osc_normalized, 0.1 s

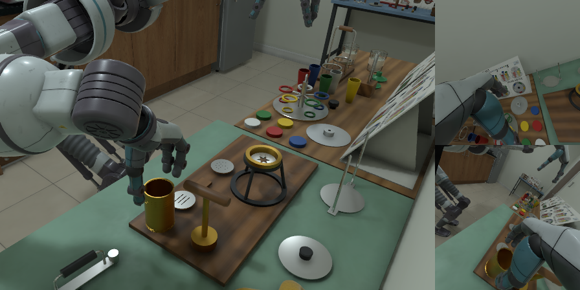R 523 -597 124, -1 0 -100, 25 97 0, 80, tips 22 8 153, 33 109 155, 9 108 155. L 683 -120 344, 0 0 -100, -100 0 0, 119, tips 22 14 152, 30 -130 154, 6 -130 154. Camera 740 -1087 556, -17 82 -55, 97 24 6

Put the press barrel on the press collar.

[0.000, 0.000, -0.039, 0.000, 0.000, 0.000, -0.21, 0.000, 0.000, 0.000, 0.000, -0.008, 0.000, 0.000, -0.008, 0.000, 0.000, 0.000, 0.000, 0.000, 0.000, 0.000, -1.00, 0.000, 0.000, 0.000, 0.000, 0.000, 0.000, 0.000, 0.000, 0.000]
